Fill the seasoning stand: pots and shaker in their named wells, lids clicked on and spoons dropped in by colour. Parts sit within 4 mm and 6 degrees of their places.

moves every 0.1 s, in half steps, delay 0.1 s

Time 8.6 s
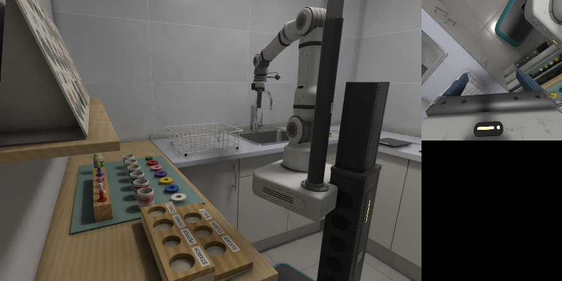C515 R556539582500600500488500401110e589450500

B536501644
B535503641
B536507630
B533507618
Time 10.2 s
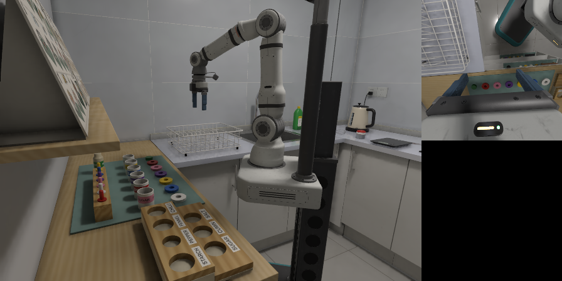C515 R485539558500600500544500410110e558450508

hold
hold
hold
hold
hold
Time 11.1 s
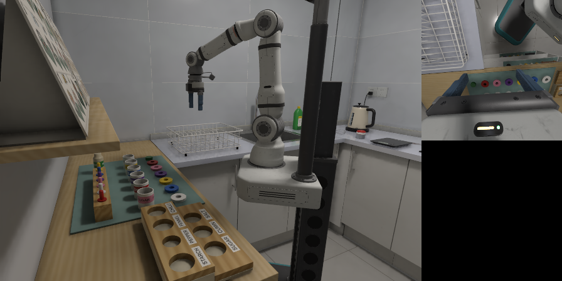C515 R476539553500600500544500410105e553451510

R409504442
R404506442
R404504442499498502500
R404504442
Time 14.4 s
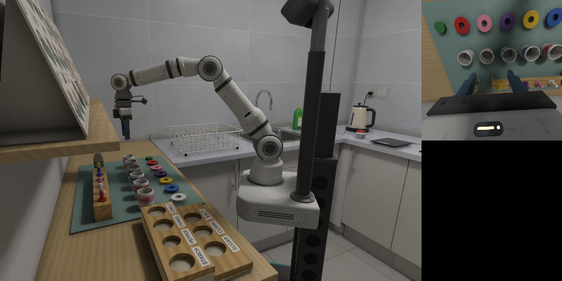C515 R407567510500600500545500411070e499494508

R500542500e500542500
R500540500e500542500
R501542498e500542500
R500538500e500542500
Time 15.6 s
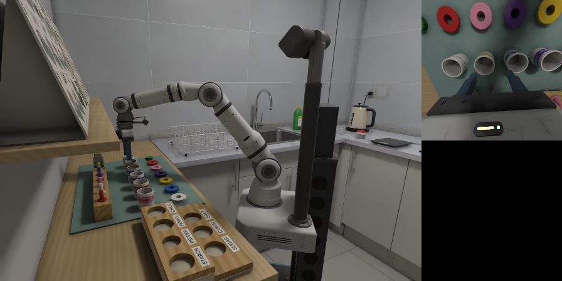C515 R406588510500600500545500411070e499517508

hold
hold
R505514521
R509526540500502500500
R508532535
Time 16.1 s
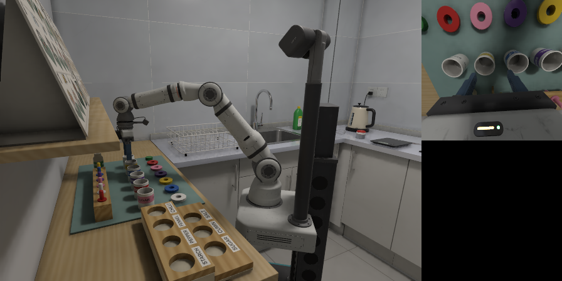C515 R407590513500600500545500411070e499516509

R504532512
R500536500
R500538500500500500473
R500530500
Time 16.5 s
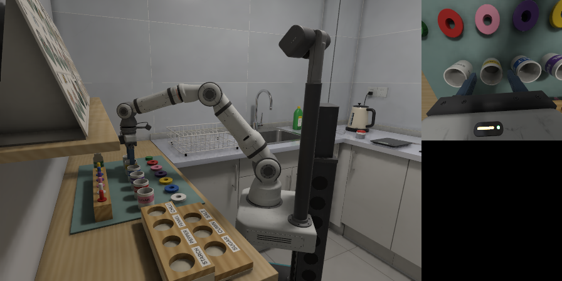C515 R408597516500600500544500410070e498517510

R500520500
R500510500
R500504500
hold
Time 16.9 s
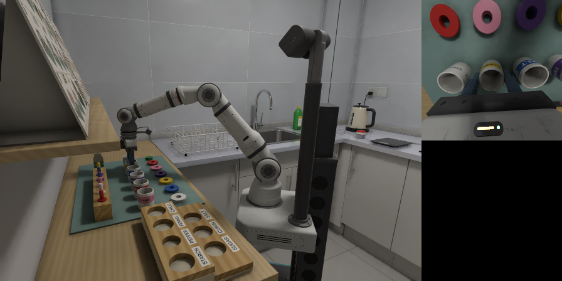C515 R408600516500600500544500410053e498518510

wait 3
R501476498
R502446497
R511412488
R519398476
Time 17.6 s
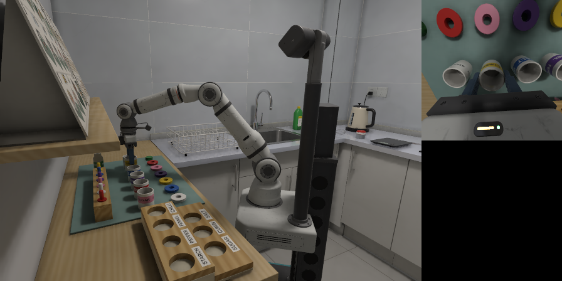C515 R408593516500600500544500410053e499517510

R531398458
R544412443
R555436426
R563460415
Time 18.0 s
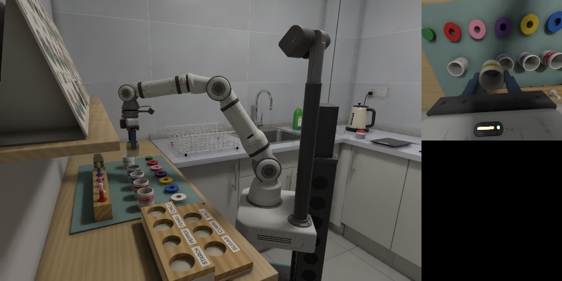C515 R417572504500600500544501410053e510509505

R568484408
R569498407
R569508407
R569512407
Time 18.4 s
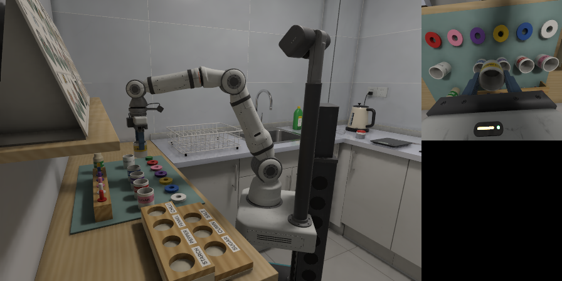C515 R431571485500600501544501410053e523503500

R571512408
R571512408
R569512407
R569512407
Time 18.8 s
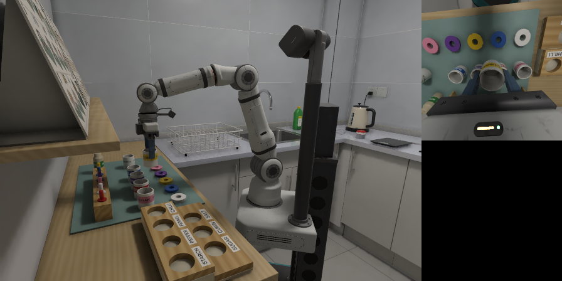C515 R446574465500600501544501410053e533500496

R569510407
R569512407498500499500
R569512407
R569512407
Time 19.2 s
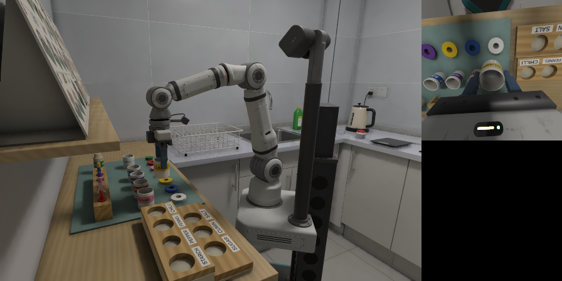C515 R459576448500600501544501410053e538499494

R570512405
R570512405
R569512407
R568514408
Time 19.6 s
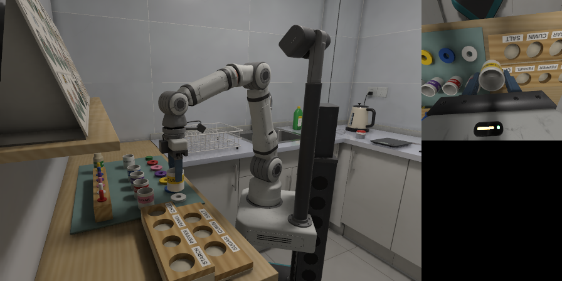C515 R475579426500600501544501410053e542499488

R568518408
R568526408
R564536413
R556546422
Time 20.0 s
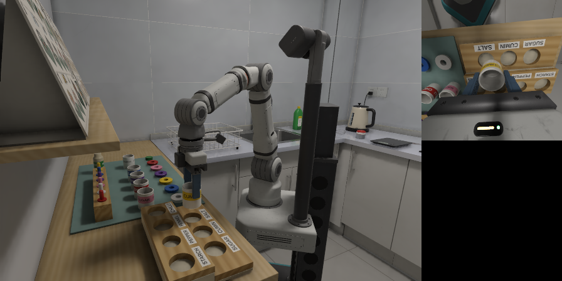C515 R490585408500600501544501410053e542500480

R536548447
R518542474
R506526492
hold
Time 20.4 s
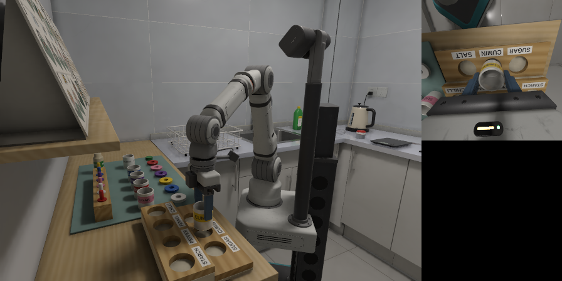C515 R495593400500600500544500410053e541502475

hold
hold
hold
R498506499
R496512499
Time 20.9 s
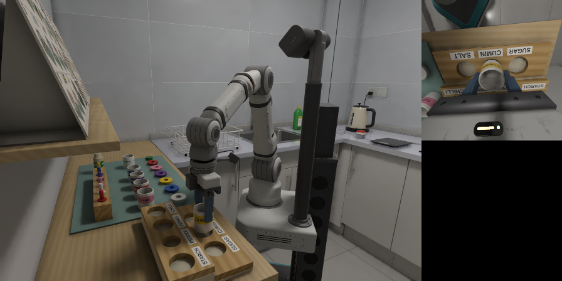C515 R495594400500600500544500410053e541502474

R496522499
R498528499
R500524500
R500516500500500500511
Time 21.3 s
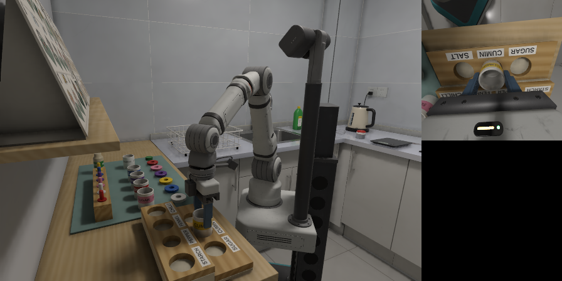C515 R494599400500600500544500410053e540503473

R500508500
R500506500
hold
hold
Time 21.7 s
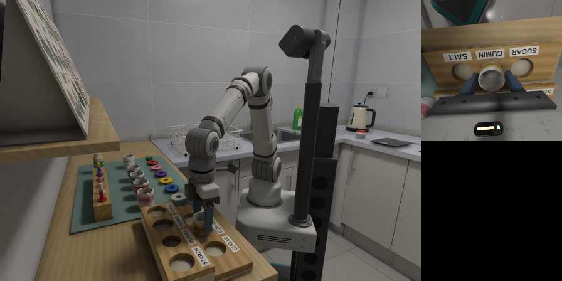C515 R494600400500600500544500410064e539504472

hold
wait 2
R499472502
R498444503
R489428512
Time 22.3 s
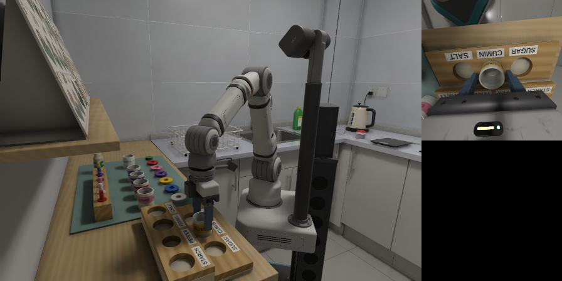C515 R494595400500600500544500410064e540503474

R478434519500500500506
R460456531
R446484543
R430502556
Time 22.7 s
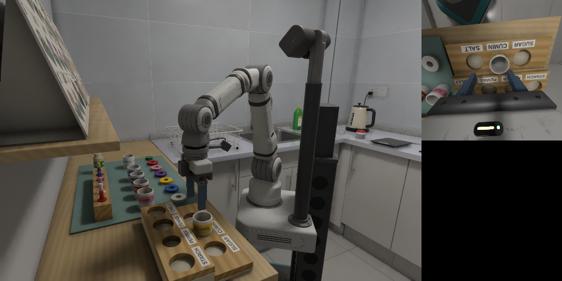C515 R487586406500600500544500410070e540501478

R419506565
R412506571
R410508571
R410508571
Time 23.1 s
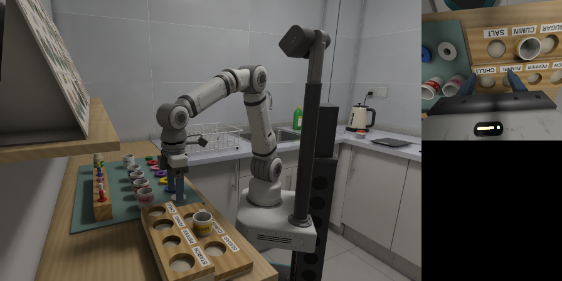C515 R469587420500600500544500410070e534502481

R410508571
R412508571
R418510567
R436512551
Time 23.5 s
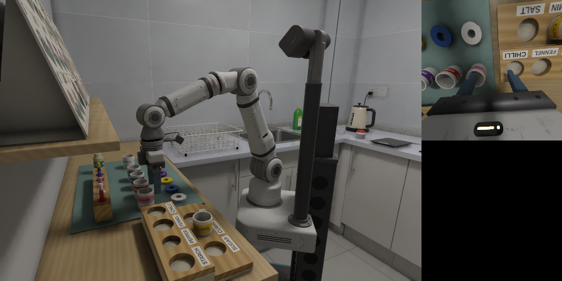C515 R450589435500600500544500410070e526504484

R457512534
R480508515
hold
R500500500
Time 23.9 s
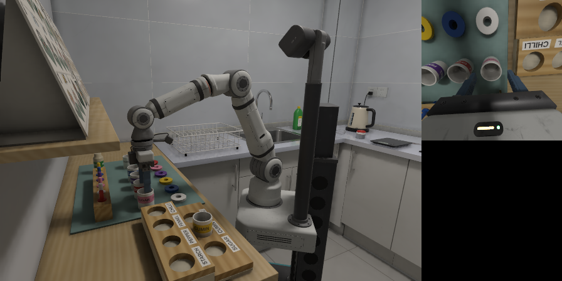C515 R445591439500600500544500410070e522506484

hold
R500504500
R502528501
R501554503500500500473
R499552502
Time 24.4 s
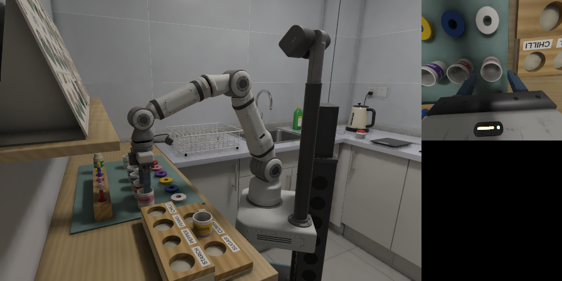C515 R445594440500600500544500410070e521506483

R500532500
hold
R500504500
hold
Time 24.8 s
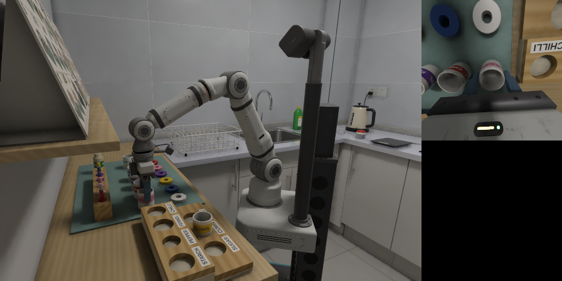C515 R445600440500600500544500410053e520507483

hold
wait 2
R503476499
R506448495
R520420482
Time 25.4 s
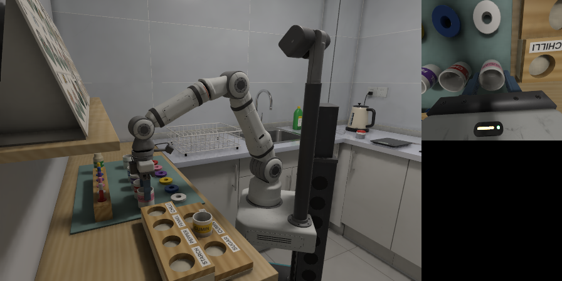C515 R445595439500600500544500410053e521506483

R535412466
R553422447
R568440433
R577464424
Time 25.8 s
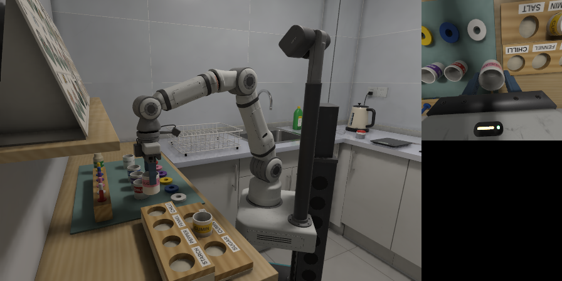C515 R455580429500600500544500410053e529503483

R580480422
R582492420
R582496420
R582500420
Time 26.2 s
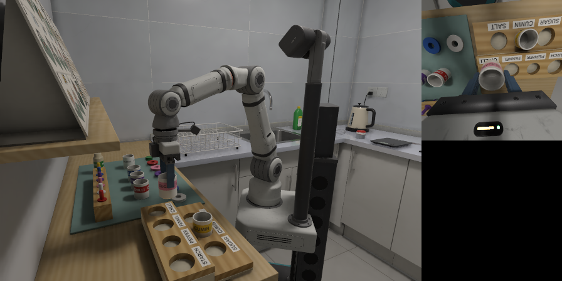C515 R472577413500600501544501410053e535502479

R583500418
R583500418
R582502420
R578512422
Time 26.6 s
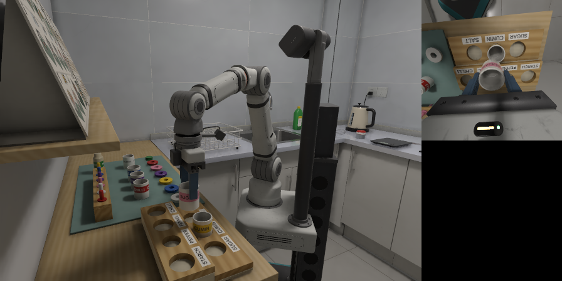C515 R490577396499600500544501410053e539503473

R571524428
R556546444
R540562460
R522564479
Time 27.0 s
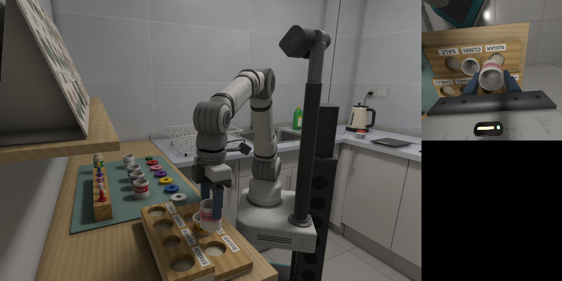C515 R502586384499600500544501410053e541506465

R510550492
R503526499
R500508500
hold
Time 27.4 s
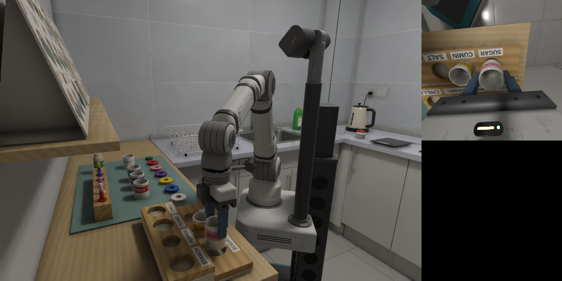C515 R503593383500600500544500410053e541507463

hold
R497506501
R497514501
R497524501
R500528500
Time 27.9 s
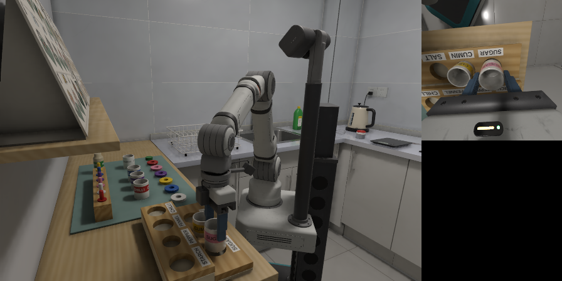C515 R503595383500600500544500410053e540507463

R500522500
R500514500500500500511
R500508500
R500506500
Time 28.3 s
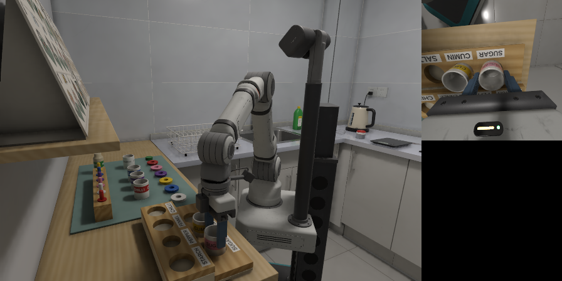C515 R503600383500600500544500410056e540508462

hold
hold
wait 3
R500474500
R499448502
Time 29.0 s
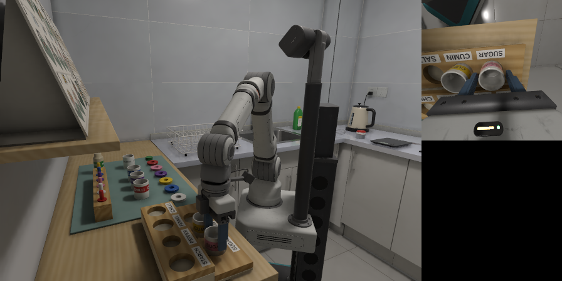C515 R503600383500600500544500410064e540508462

R492436512
R479442524500500500506
R457454548
R438466569
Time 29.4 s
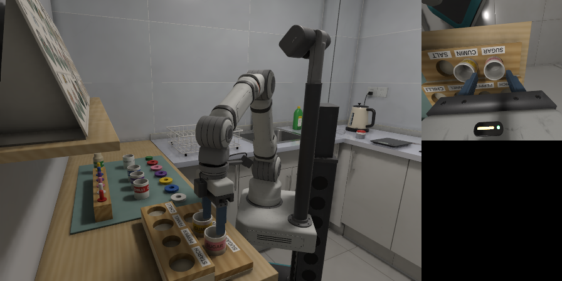C515 R500588386500600500544500410069e540505468

R429482582
R425494584
R425502584
R426506587
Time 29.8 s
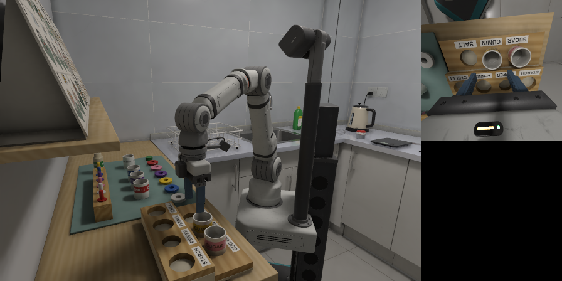C515 R485584403500600500544500410070e538502477

R426508587
R425506584
R425506584
R425508584
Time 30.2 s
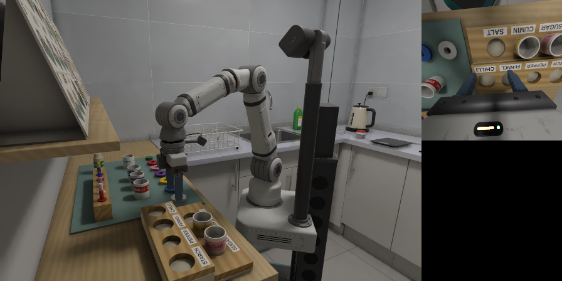C515 R469586420500600500544500410070e534502482

R424508586
R425508584
R427508586
R427508586
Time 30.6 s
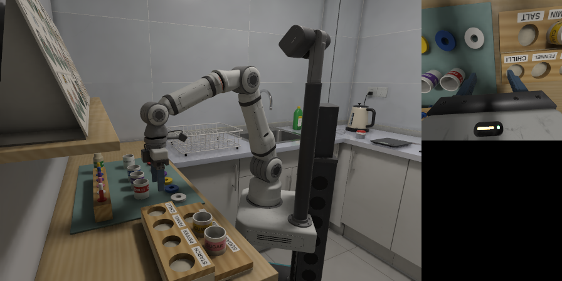C515 R453587438500600500544500410070e528503487

R426508583
R430510578
R446512560
R464512541
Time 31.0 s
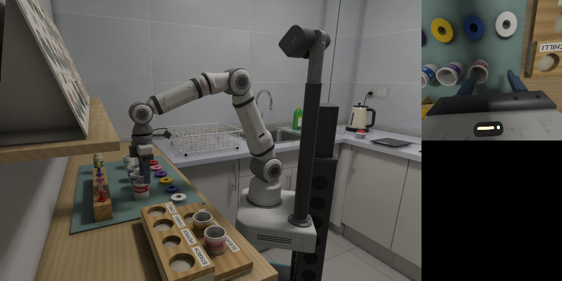C515 R438589455501600500544500410070e520505490

R484506520
R495502507
hold
R501500498
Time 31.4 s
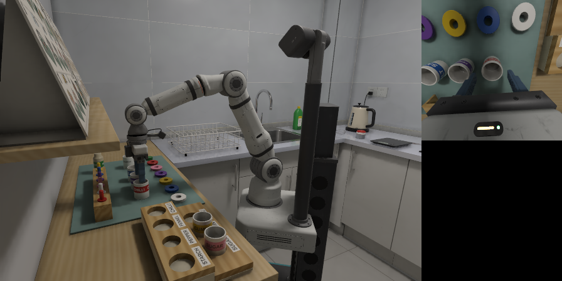C515 R435591459500600500544500410070e519506490

R500504500
R501528498
R503552499500500500473
R501550498
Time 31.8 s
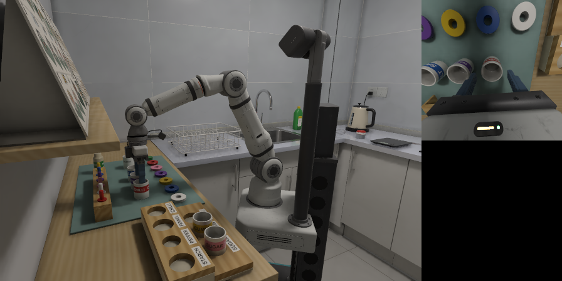C515 R435595459500600500544500410070e517507490

R500530500
R500512500
hold
hold
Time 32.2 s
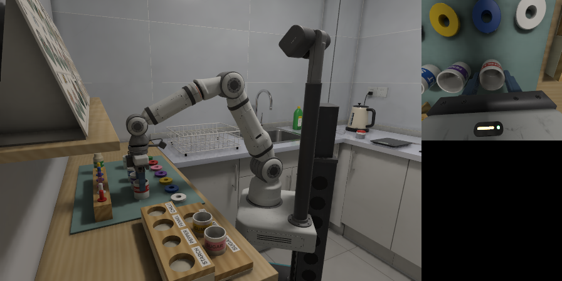C515 R435600459500600500544500410053e516507489

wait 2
R503478495
R509452487
R519432465
R534432441
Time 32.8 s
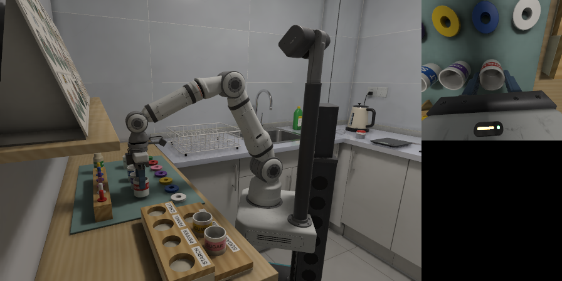C515 R437594457500600500544500410053e519506489

R545448417
R551464404
R553480398
R554490396
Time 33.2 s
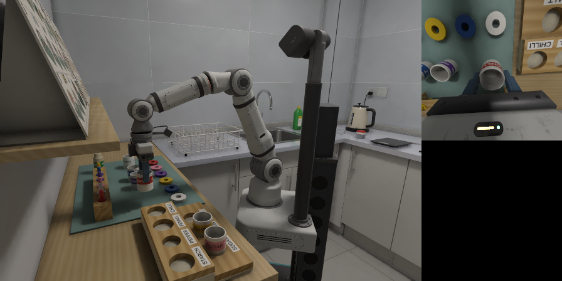C515 R446584439500600501544501410053e525505484

R555498399
R552504407
R539512430
R523520455
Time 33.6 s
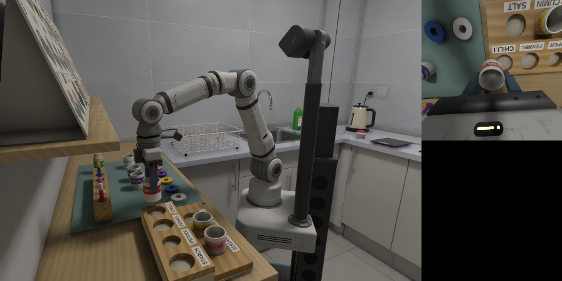C515 R457584419500600501544501410053e527506477

R509514480
hold
hold
hold
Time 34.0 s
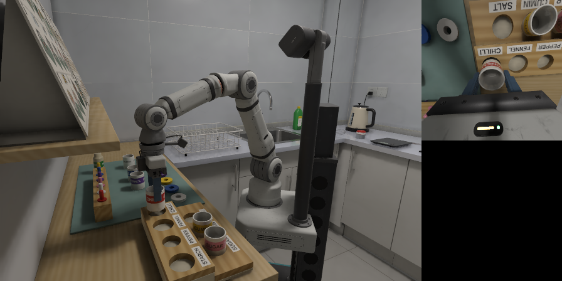C515 R459586415500600500544500410053e526506476

R501508503
R501516503
R502524501
R500528500
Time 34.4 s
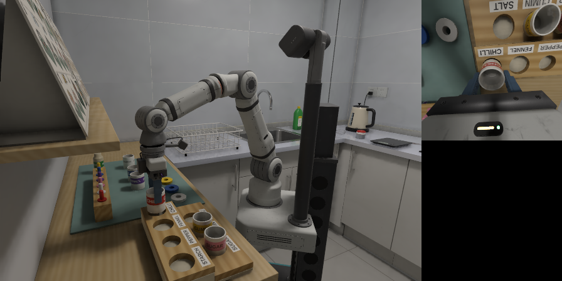C515 R459590415500600500544500410053e526507475

R500524500
R500518500500500500511
R502510501
hold
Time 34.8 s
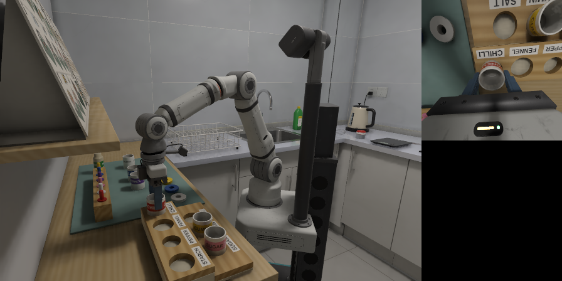C515 R459594415500600500544500410053e525507475

R500502500
hold
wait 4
R499474502
R498448503
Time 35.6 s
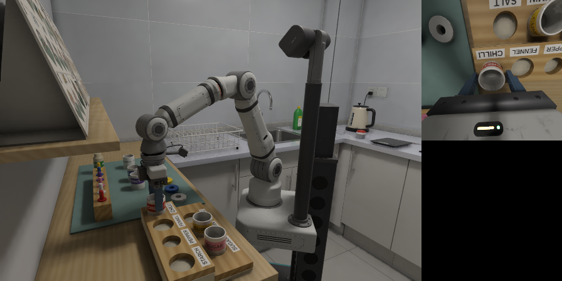C515 R459594415500600500544500410064e526507475

R494432513
R489436524500500500506
R480458540
R473484554
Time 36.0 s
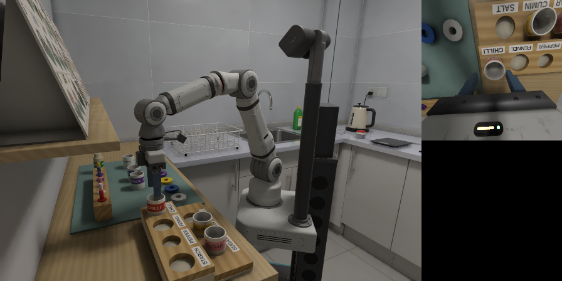C515 R457581419500600500544500410064e527505479

R463506572
R456512586
R452516595
R449516596
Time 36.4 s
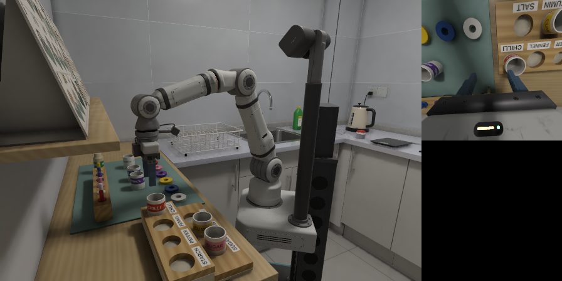C515 R449582434500600500544500410070e525504485

R448518597
R448518597
R450518597
R452516595
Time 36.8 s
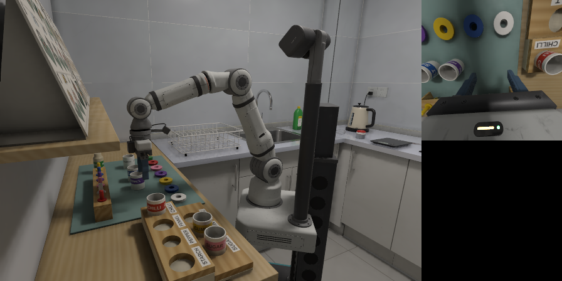C515 R438585455500600500544499410070e521505491

R451516593
R453518586
R464518570
R477514547
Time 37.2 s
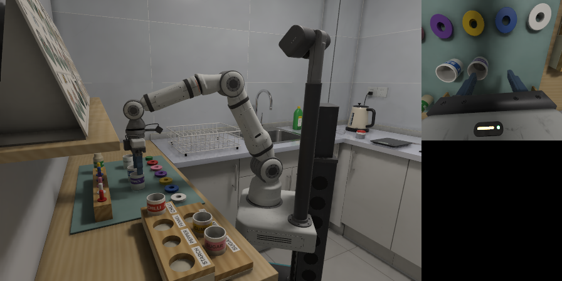C515 R428589473500600500544499410070e515507496

R490508522
R495504507
hold
hold
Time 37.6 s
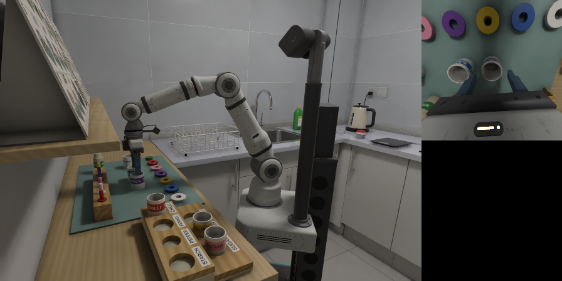C515 R426591478500600500544500410070e514507496

R501526498
R503552499500500500473
R502552501
R500530500
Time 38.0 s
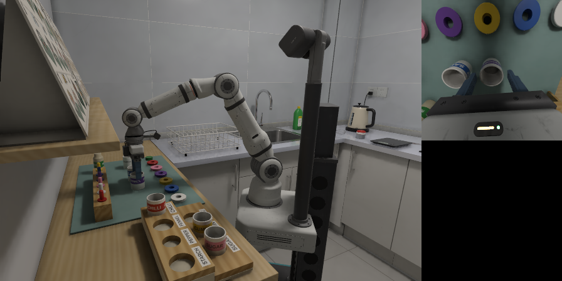C515 R426598478500600500544500410070e513508496

R500512500
R500504500
hold
hold
